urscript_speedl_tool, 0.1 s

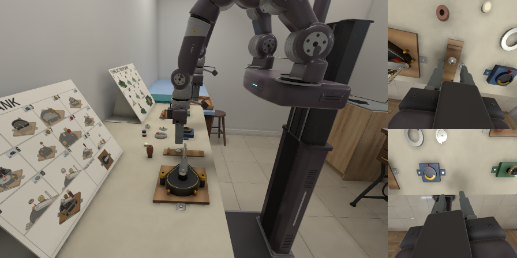R 18 231 935, 0 100 0, -20 0 98, 34. L -34 319 669, 0 100 0, -3 0 100, 42. Base. Camera 387, 3 38 92, 100 -7 0

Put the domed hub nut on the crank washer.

speedl(in_tool([0.000, 0.000, 0.000, 0.00, 0.00, 0.00]), a=5) # right
rq_move(162) # right
speedl(in_tool([-0.003, 0.000, 0.010, 0.00, 0.00, 0.00]), a=5) # left
rq_move(140) # left
set_base([0.000, 0.000, 0.00])
